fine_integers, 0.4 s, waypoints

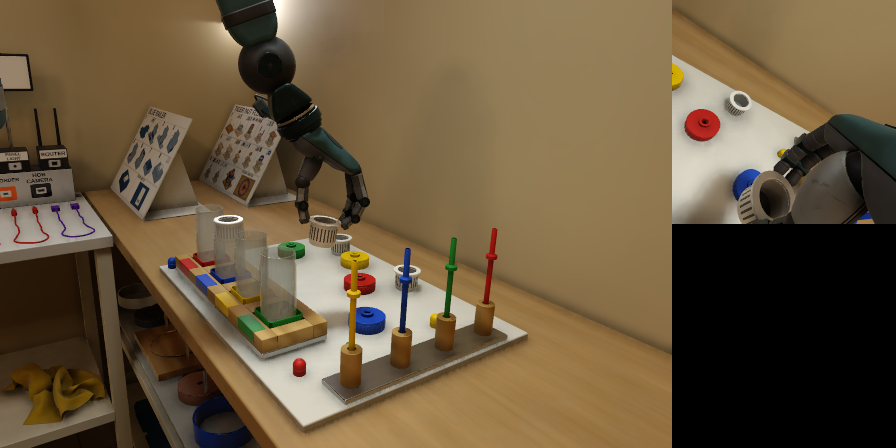R 545 -157 194, -11 4 -99, 94 -33 -12, 46, tips 15 14 124, 21 75 126, 4 75 126. Base. Camera 137 -797 418, 53 80 -30, 84 -55 2
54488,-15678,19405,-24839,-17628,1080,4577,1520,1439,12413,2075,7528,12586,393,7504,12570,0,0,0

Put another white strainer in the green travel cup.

47593,-15430,21706,-24671,-16665,1695,3133,1534,1872,12382,2055,7230,12557,426,7414,12502,-15,0,0
